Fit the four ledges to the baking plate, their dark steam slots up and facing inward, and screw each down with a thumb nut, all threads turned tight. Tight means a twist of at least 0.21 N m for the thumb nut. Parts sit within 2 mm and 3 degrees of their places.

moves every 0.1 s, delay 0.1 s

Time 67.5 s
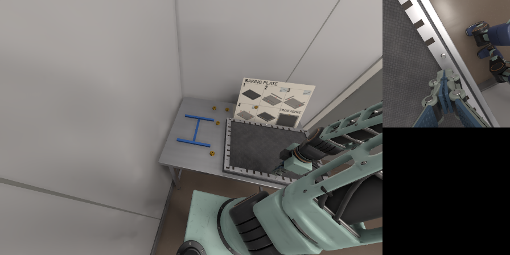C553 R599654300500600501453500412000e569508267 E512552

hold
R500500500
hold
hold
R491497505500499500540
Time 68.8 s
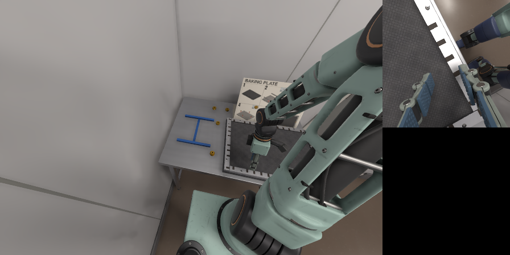C553 R572653314514597479457487411046e553509285 E512552

R453499525489496480500
R452499526491495478500
R451500527494494477500
R449501527498493478500e449536536
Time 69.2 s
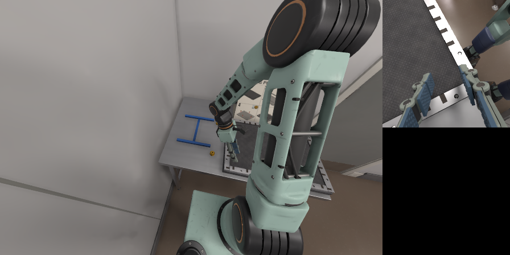C553 R549652326547581464458485410046e531523310 E512552

R449502527501493481500e449536527
R453509525503494485500e452536520
R462519520504494490500
R473524514504496495500
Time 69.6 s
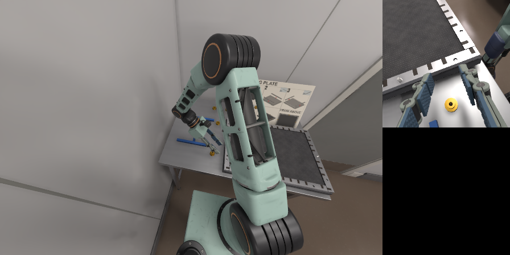C553 R530654336568567469463495407046e515535319 E512552

R485522509503498499500
R494515504
R498507501500499501500
R499503501
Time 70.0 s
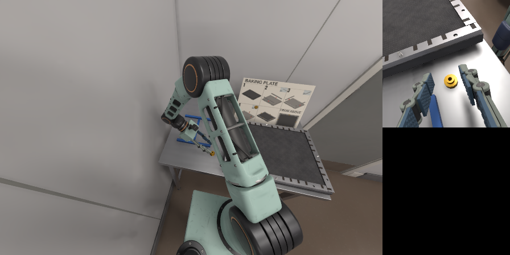C553 R522662341573564474467500406046e506545323 E512552

hold
hold
hold
R504508498501502500500
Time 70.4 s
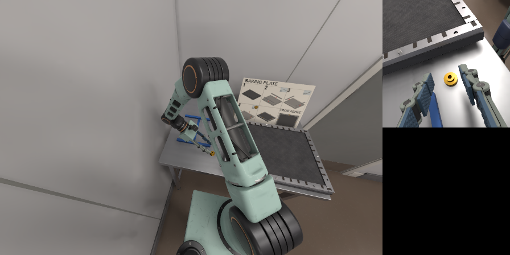C553 R522663341572564475467500405046e506546323 E512552

R507517497501503500500
R509522496500503500500
R509522497500502500500
R508518497
